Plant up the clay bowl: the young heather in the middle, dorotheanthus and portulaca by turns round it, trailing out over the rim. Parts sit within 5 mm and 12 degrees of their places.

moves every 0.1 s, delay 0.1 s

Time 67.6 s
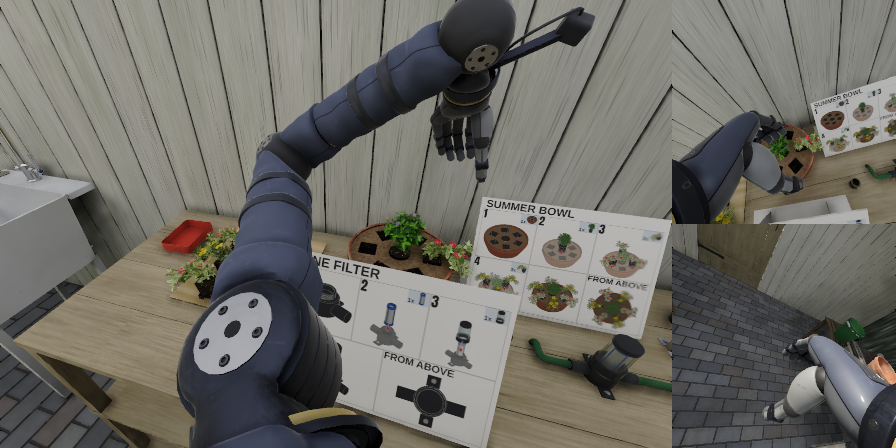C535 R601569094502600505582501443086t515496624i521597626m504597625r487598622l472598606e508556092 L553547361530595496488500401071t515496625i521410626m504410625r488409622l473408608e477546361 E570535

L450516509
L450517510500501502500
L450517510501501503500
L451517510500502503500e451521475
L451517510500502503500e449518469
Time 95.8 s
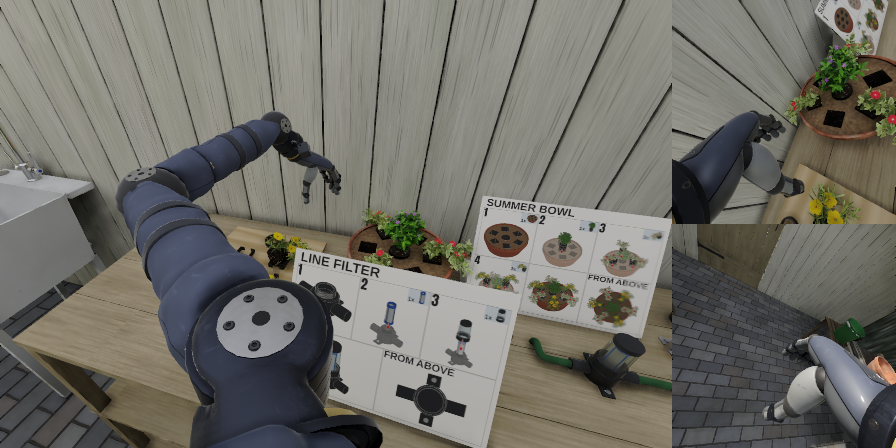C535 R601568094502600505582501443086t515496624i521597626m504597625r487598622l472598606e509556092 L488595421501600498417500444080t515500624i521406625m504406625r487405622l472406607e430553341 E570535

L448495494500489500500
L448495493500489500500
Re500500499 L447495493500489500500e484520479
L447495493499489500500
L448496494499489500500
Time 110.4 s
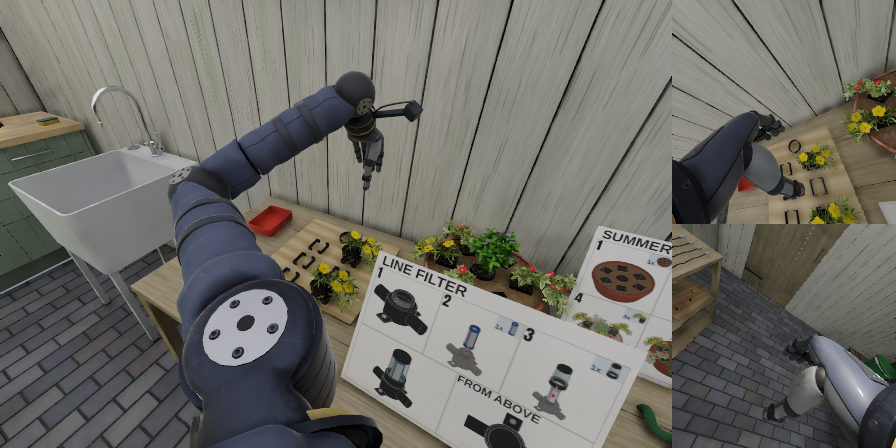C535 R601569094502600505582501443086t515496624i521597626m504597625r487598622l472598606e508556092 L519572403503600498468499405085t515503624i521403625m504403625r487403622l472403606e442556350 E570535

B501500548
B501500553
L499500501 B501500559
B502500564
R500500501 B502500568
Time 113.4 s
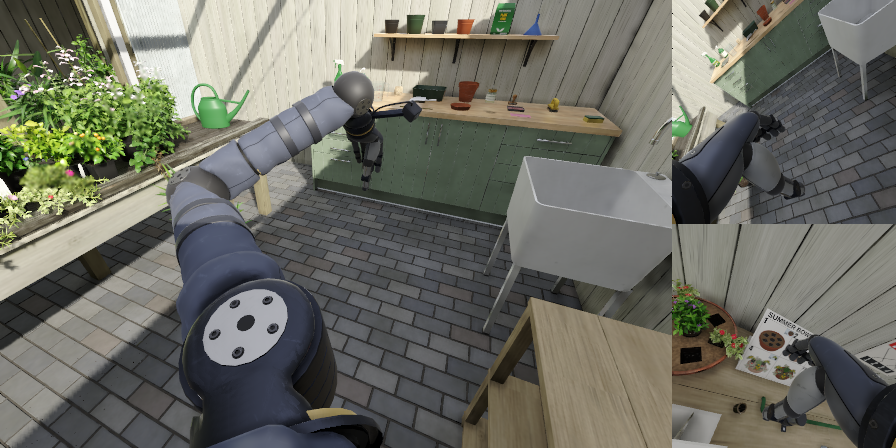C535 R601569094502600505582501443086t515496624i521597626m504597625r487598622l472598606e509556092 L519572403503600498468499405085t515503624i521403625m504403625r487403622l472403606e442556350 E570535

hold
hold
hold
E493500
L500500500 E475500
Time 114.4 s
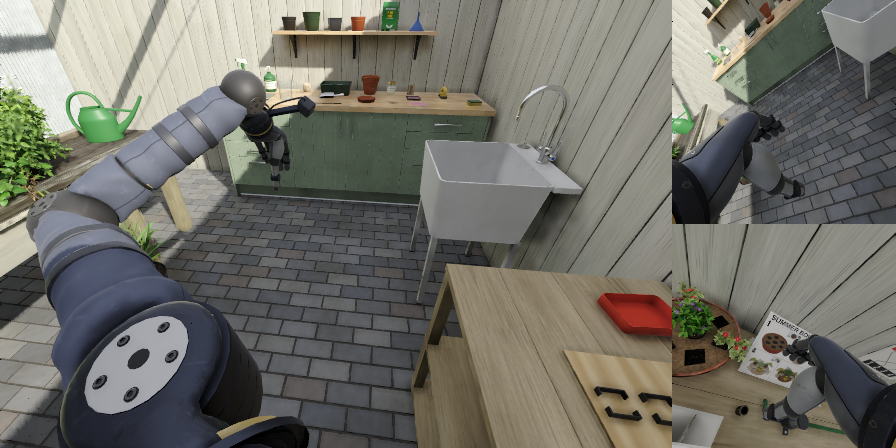C536 R642569140500600506597501477086t515496624i521597626m504597625r487598622l472598606e556556105 L453572398503600500505499400085t515503624i521403625m504403625r487403622l472403606e401556321 E549536

E337504
E333504
L499500499 E336504
E347503
E364503
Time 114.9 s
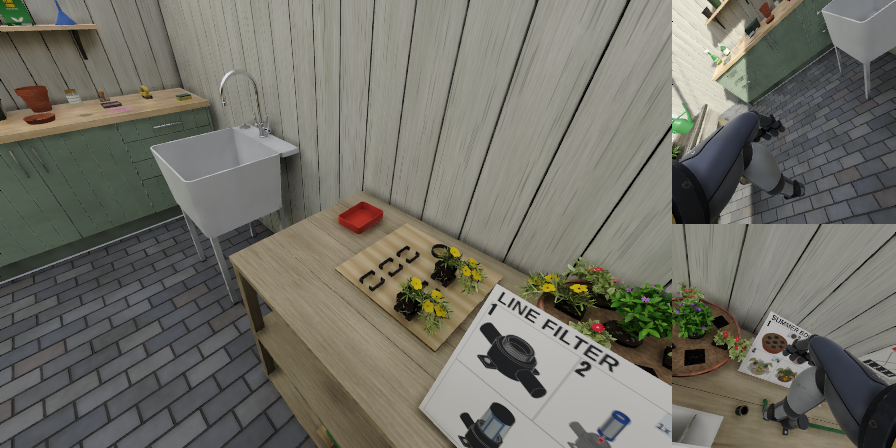C537 R656568280496600504580501560086t515496624i521597626m504597625r487598622l472598606e628555192 L336571300502600502580499440085t515503624i521403625m504403625r487403622l472403606e362556211 E499537

E387503
E415502
E447501
hold
hold
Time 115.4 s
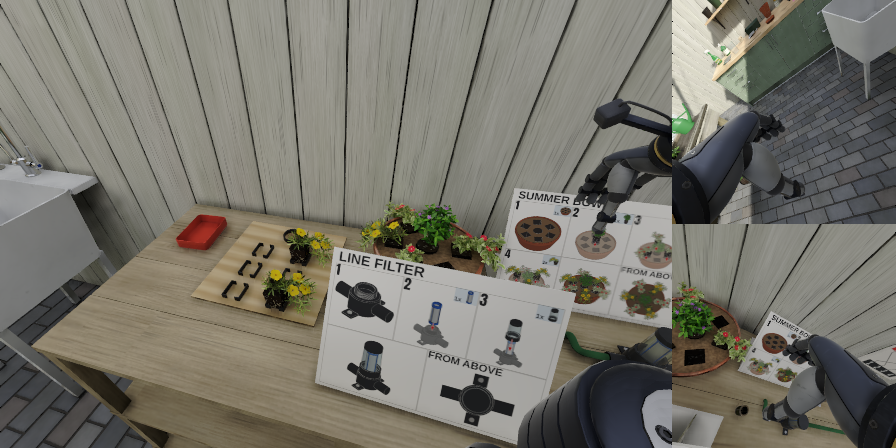C537 R609568349495600501541501591086t515496624i521597626m504597625r487598622l472598606e628555258 L320571212501600503599499486085t515503624i521403625m504403625r487403622l472403606e386555146 E470537

hold
hold
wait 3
R498500501
R493502504500499501500
R486505508499499503500e499503512
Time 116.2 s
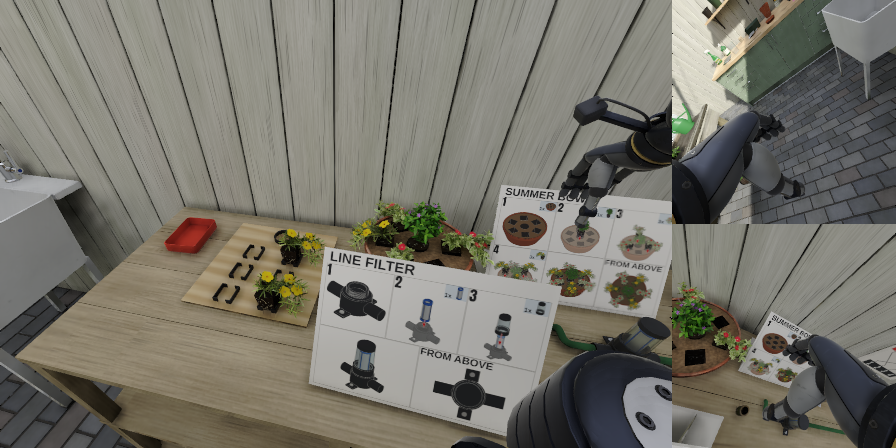C537 R604568353494600501538501593086t515496624i521597626m504597625r487598622l472598606e626555263 L321571206501600503599499489085t515503624i521403625m504403625r487403622l472403606e389555142 E468537

R477508513498498504500e498504521
R467510517498497505500e497506527 L500500501
R458511520498497506500e495506533
R450511520497497507500e492502538
R442509520497496507500e489501542
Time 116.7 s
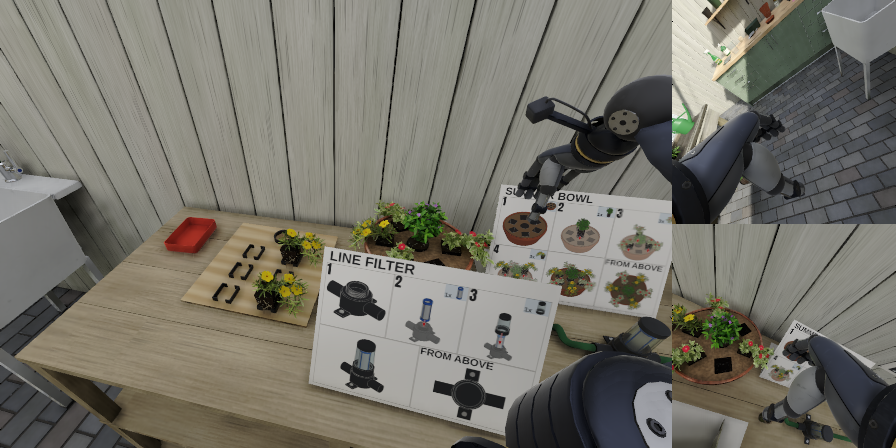C537 R587573361485599497533507594086t515496624i521597626m504597625r487598622l472598606e625557275 L321571206501600503599499489085t515503624i521403625m504403625r487403622l472403606e389555142 E468537

R436508518497495506500e484499547
R432506515496496505500e481495548
R429503511496496503500e477490548
R428501506497496501500
R430499501498497500500
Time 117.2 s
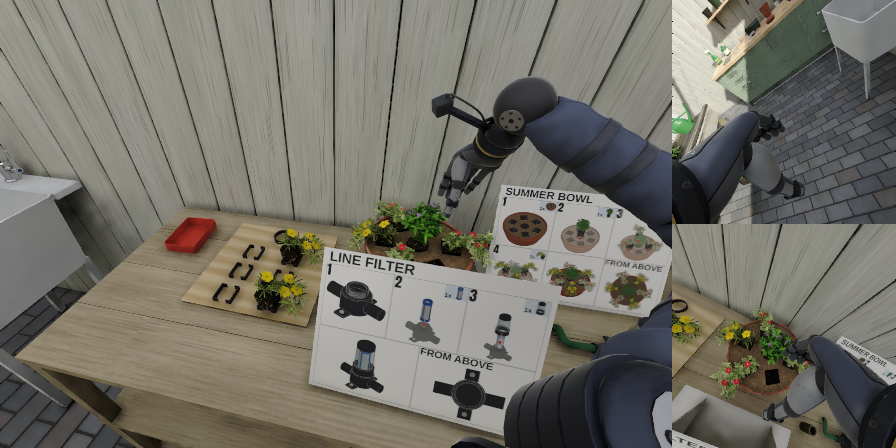C537 R550576369478597489524517596086t515496624i521597626m504597625r487598622l472598606e616555300 L321571206501600503599499489085t515503624i521403625m504403625r487403622l472403606e389555142 E468537

R434497497500498498500
R440497494501498496500e464476536
R446496492502499496500e465464528
R453494491503501495500e465463523
R460496490504501494500e465469519 L500500499
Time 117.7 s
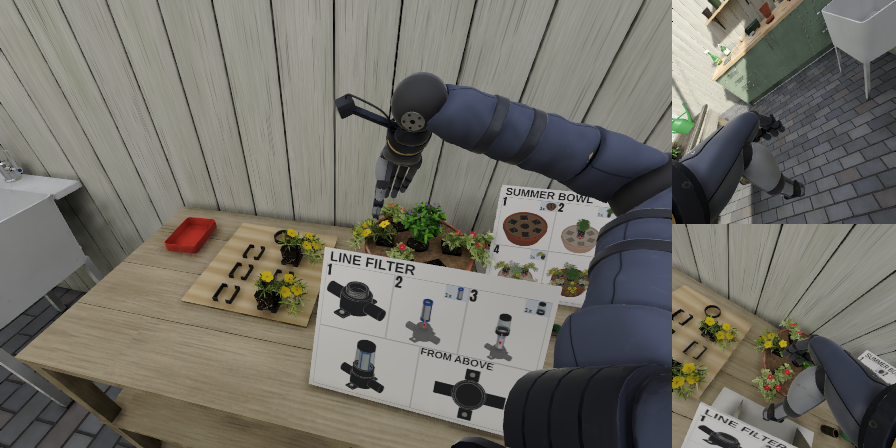C537 R517575366484598489523514596086t515496624i521597626m504597625r487598622l472598606e597543321 L321571206501600503599500489085t515503624i521403625m504403625r487403622l472403606e389555142 E468537

R466496491504501494500e468471514
R474496492505502495500e471475510 L500499501
R480497493505502496500e476478506
R485497494504501497500e480482503
R489497496503501497500e485486502 L501500499
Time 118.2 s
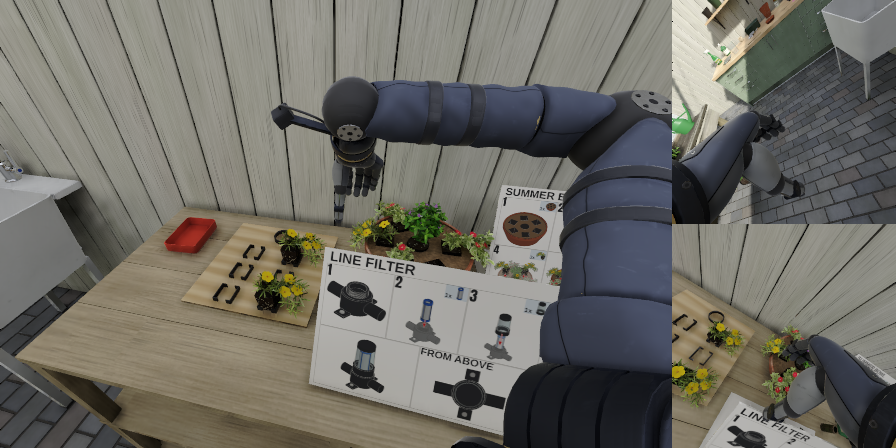C537 R502573362494600498527504596086t515496624i521597626m504597625r487598622l472598606e580528329 L321571206501600503599499489085t515503624i521403625m504403625r487403622l472403606e389555142 E468537

R493498498502501498500e490491501
hold
hold
hold
hold
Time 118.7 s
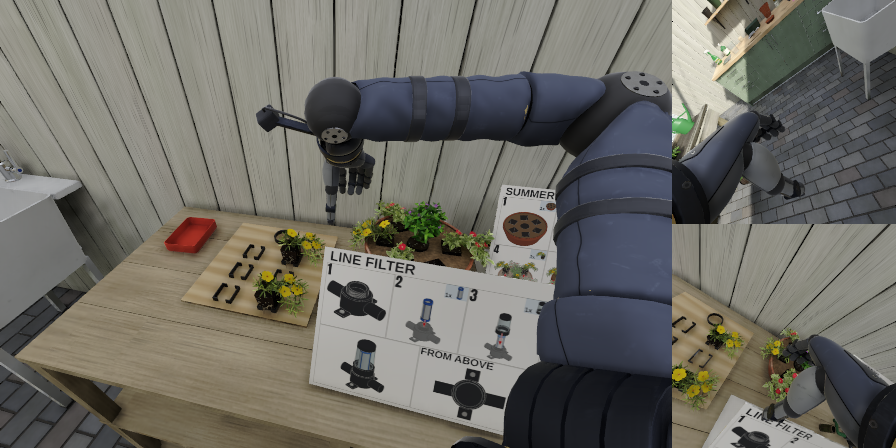C537 R500572362496600501528501596086t515496624i521597626m504597625r487598622l472598606e576523329 L321571206501600503599499489085t515503624i521403625m504403625r487403622l472403606e389555142 E468537

R480509501t500503500i500497500m500497500r500497500l500498501
R460519503501499500500t500505501i500499500m500499500
R452526504t500502500i500499500m500498500
R455529504500498500500t500505500i500499500
R461534504500498500500t500510501i500495501m500497500e459506510
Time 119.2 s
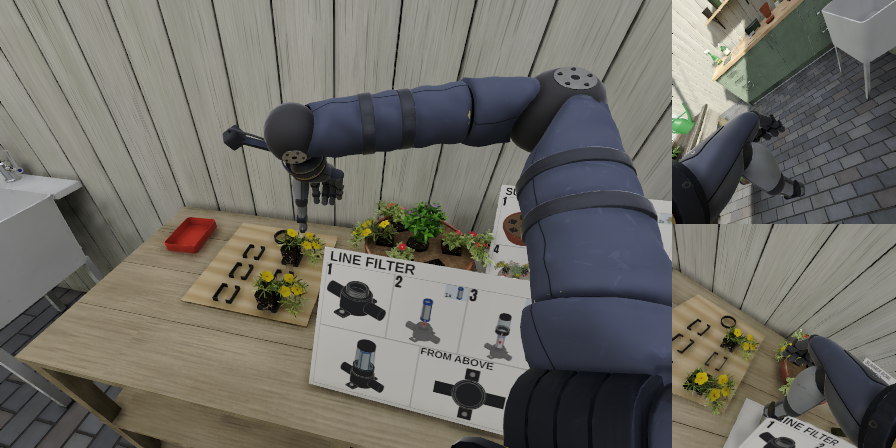C537 R487579363496600501527500596081t515500625i521595626m504595625r487595622l472596607e562523334 L321571206501600503599500489085t515503624i521403625m504403625r487403622l472403606e389555142 E468537

R467537504t500501500i500499500m500499500
R473542503501499501500t500496499 L501499501
R477546502500498501500i500502499m500501500 L500500501
R482547502500498500500e476521506 L500500500
R488545501e479518504
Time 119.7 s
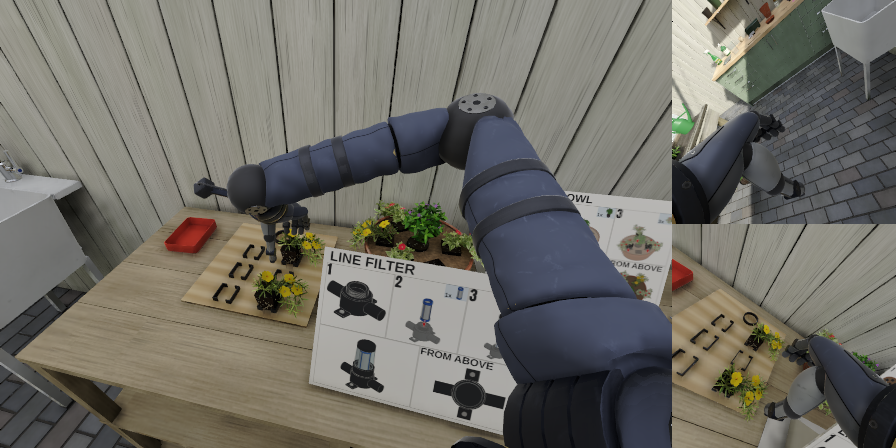C537 R468603364496600500523500597079t515500624i521594626m504594625r487595622l472596607e543531339 L321571206501600503599499489085t515503624i521403625m504403625r487403622l472403606e389555143 E468537

R494539500
R498532500
R500518500
hold
R500500500
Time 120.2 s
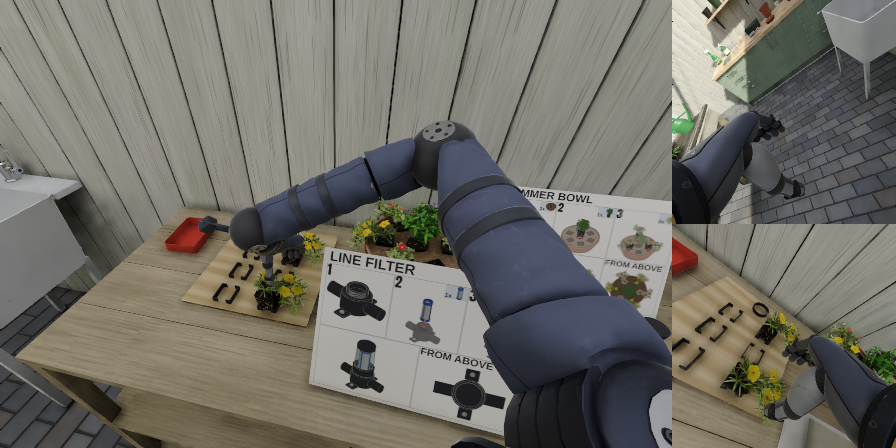C537 R465619365496600501523500597079t515500624i521594625m504594625r487595622l472596607e536540340 L321571206501600503599499489085t515503624i521403625m504403625r487403622l472403606e389555142 E468537

hold
R498502500500499500500
R487512503500497500500
R476523505500497500500
R475530505500498500500
